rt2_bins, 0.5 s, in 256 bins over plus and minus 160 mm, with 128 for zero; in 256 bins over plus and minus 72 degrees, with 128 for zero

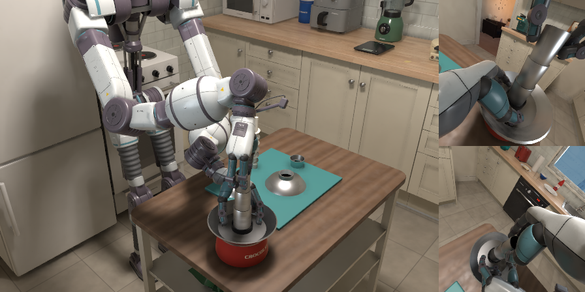R 836 -195 265, 0 6 -100, 46 -89 -5, 35, tips 20 26 153, 30 82 155, 5 82 154. L 817 -183 103, 60 -48 -64, -63 -78 0, 54, tips 25 -7 153, 23 -108 155, 9 -54 91. Base. Camera 1543 -893 929, -66 57 -49, 66 75 -1

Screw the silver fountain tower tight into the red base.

0 128 129 128 128 128 158 148 129 124 128 128 136 128 128 137 128 128 128 128 128 128 128 138 128 128 128 128 128 128 128 128 128 128 128 128
